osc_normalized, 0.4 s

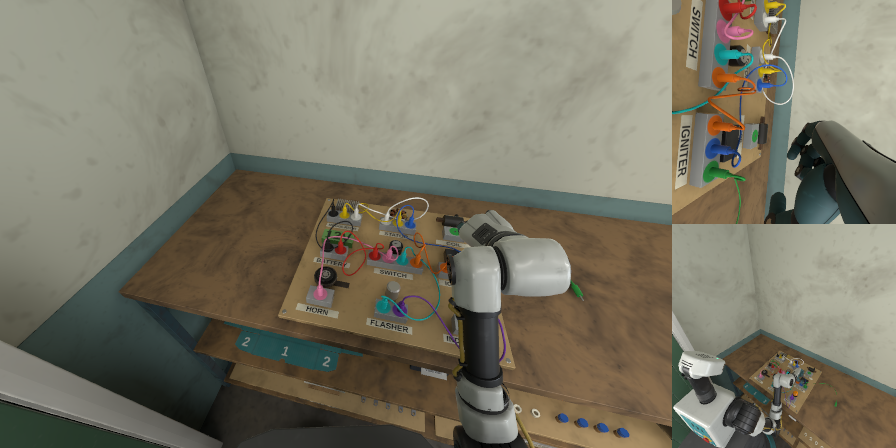R 465 -343 140, 35 -66 -67, 90 43 4, 26, tips 17 18 106, 16 75 107, 6 43 74, -10 40 66, -21 39 60. Base. Head -2 40. Camera 107 -6 551, 73 -2 -69, -3 -100 0

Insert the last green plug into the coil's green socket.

[0.197, -0.129, -0.067, 0.199, 0.122, 0.102, 0.61, 0.000, 0.032, 0.000, 0.000, -0.038, 0.000, 0.000, 0.000, 0.000, 0.000, 0.000, 0.000, 0.000, 0.000, 0.000, 0.000, 0.000, 0.000, 0.000, 0.000]
